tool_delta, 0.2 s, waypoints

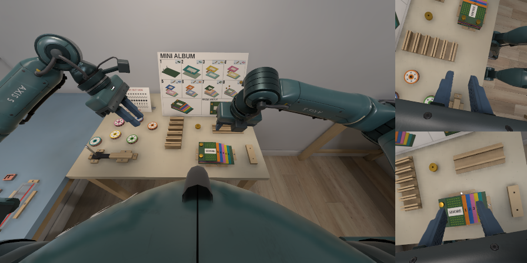R 99 336 302, -11 93 35, 99 11 2, 50. L -191 291 298, 43 90 0, 0 0 -100, 26. Base. Head 0 50. Camera 1294, 0 76 64, 100 0 0

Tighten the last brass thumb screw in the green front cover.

done
